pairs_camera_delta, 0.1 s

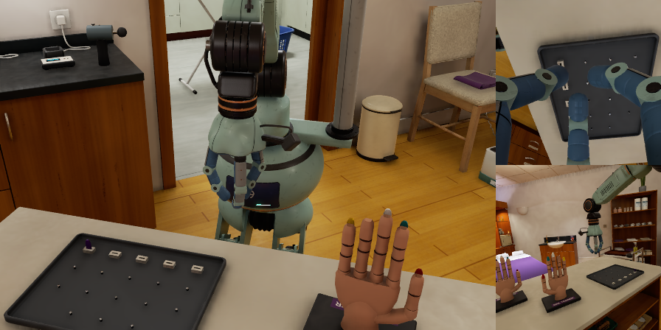R -21 50 858, -3 89 46, -77 27 -57, 19, tips 0 -18 147, 15 9 146, -15 9 147. Base. Camera 684, 1 -88 -48

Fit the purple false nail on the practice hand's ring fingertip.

position x=-49 y=+3 z=+25 rotation rx=+0.5 ry=-0.7 rz=-0.4 grip=+1 thumb thumb_x=+0 thumb_y=-1 thumb_z=+0 index index_x=+0 index_y=+0 index_z=+0 middle middle_x=+0 middle_y=+0 middle_z=+0 | base forward=+0 left=+0 turn_left=+0.0
